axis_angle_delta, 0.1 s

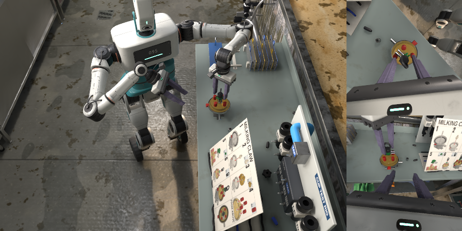R 408 48 196, 45 62 -64, 81 -59 0, 60. L 430 249 147, 1 0 -100, -89 -45 -1, 52. Base. Camera 1321 -347 1327, -58 21 -79, 40 91 -5

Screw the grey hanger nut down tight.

right position: 0.0 0.0 0.0
left position: 0.0 0.0 0.0; rotation: -0.02 -0.01 1.00 26.5
base: 0.0 0.0 0.0
